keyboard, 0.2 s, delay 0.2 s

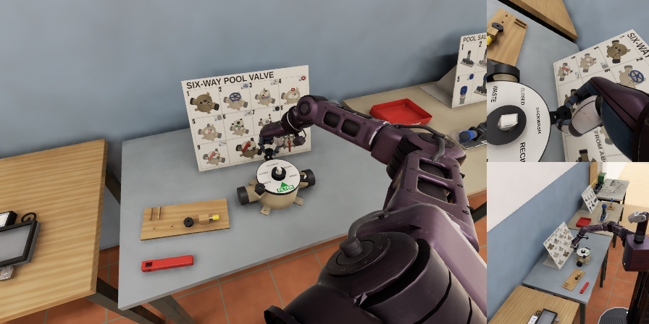R 78 526 514, 1 100 0, -92 1 39, 11, tips 12 22 104, 12 55 106, 6 38 52, -9 36 47, -18 35 43. Base. Camera 1462, 0 75 66, 100 0 0

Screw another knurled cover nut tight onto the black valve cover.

> d1 f4 x11
